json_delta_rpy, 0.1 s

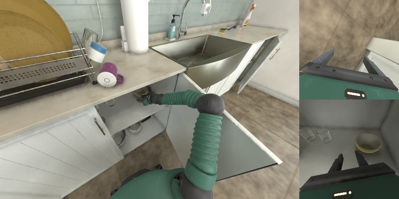R 697 -231 597, 79 28 -54, 42 -90 14, 46. L 75 486 322, 33 15 -93, 84 40 36, 110. Base. Head -26 45. Camera 104 -35 1196, 64 -31 -70, -43 -90 0

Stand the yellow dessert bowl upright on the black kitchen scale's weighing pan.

{"right": {"position": {"x": -2.3, "y": 3.0, "z": -0.7}, "rotation": {"roll": -0.2, "pitch": 0.3, "yaw": 0.3}}, "left": {"position": {"x": 0.0, "y": 0.2, "z": -0.3}}}
